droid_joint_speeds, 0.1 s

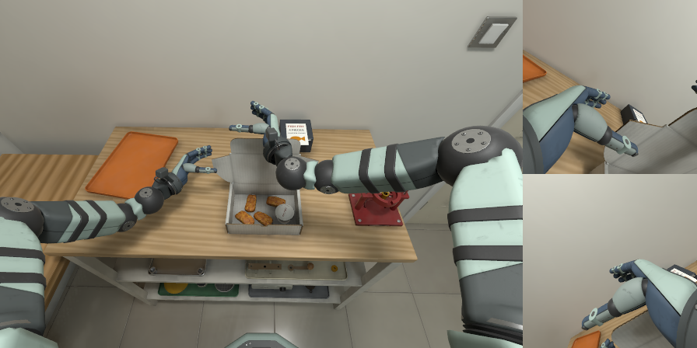R joints 102 20 48 101 -33 53 8, 618 44 312, 48 88 -1, 88 -48 0, 81, tips 13 -10 103, 18 89 104, 3 90 105, -11 90 102. L joints 82 42 39 81 -50 7 6, 615 150 157, 30 -95 -4, -95 -30 10, 81, tips 12 11 103, 18 -89 104, 3 -90 106, -11 -90 102. Torso joints 835. Base. Head 0 52. Camera 132 1 701, 62 0 -79, 0 -100 0

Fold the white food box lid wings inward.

[0.00, 0.00, 0.00, 0.00, 0.00, 0.00, 0.00, 0.00, 0.000, 0.000, 0.000, 0.000, 0.000, 0.000, 0.000, 0.000, 0.000, 0.000, 0.000, 0.000, 0.00, 0.00, 0.00, 0.00, 0.00, 0.00, 0.00, 0.00, 0.000, 0.000, 0.000, 0.000, 0.000, 0.000, 0.000, 0.000, 0.000, 0.000, 0.000, 0.000, 0.000, 0.000, 0.000, 0.00, 0.00, 0.00]
